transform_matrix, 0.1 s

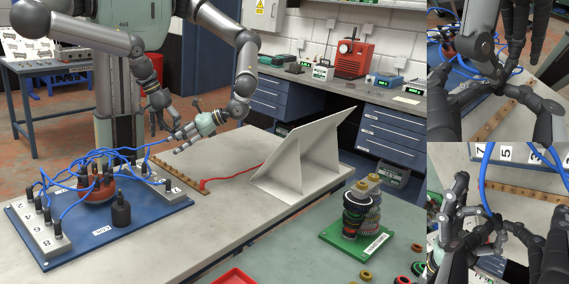R 452 -16 198, 29 36 -89, -89 -25 -39, 9, tips 0 -14 144, 23 90 139, 0 13 146, -23 89 139. L 462 -9 175, -52 -71 -48, -80 59 -1, 10, tips 0 17 130, 23 -77 145, 0 -11 132, -23 -89 140. Base. Camera 1455 -568 672, -74 53 -41, 56 82 6
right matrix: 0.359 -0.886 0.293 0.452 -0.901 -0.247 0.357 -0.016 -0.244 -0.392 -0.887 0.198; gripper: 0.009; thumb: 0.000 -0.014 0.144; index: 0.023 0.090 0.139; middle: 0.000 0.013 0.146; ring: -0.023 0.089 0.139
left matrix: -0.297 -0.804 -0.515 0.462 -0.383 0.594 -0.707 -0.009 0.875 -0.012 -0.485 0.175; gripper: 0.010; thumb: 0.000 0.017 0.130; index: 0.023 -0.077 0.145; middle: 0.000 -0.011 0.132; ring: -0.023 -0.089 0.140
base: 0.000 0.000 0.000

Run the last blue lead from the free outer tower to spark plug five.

right matrix: 0.359 -0.886 0.294 0.452 -0.901 -0.246 0.357 -0.016 -0.244 -0.393 -0.887 0.199; gripper: 0.000; thumb: 0.000 0.009 0.132; index: 0.023 0.090 0.140; middle: 0.000 -0.023 0.124; ring: -0.023 0.083 0.143
left matrix: -0.295 -0.805 -0.514 0.462 -0.385 0.593 -0.707 -0.009 0.875 -0.011 -0.485 0.175; gripper: 0.012; thumb: 0.000 0.019 0.130
